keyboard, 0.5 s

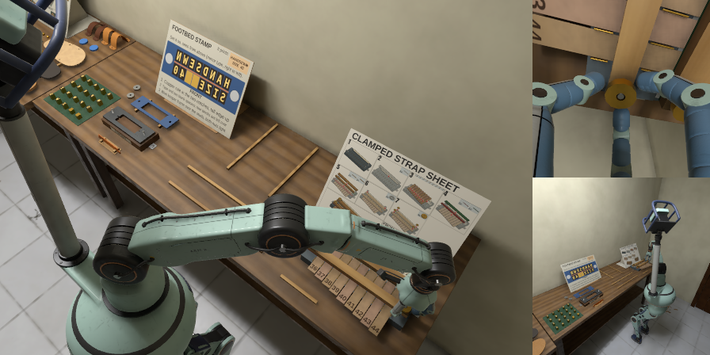R 372 1068 398, 1 100 0, 83 -1 56, 36, tips 0 -26 147, 22 12 147, -23 13 147. Base. Camera 1954, 0 79 61, 100 0 0

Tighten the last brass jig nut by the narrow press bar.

> k1 q63
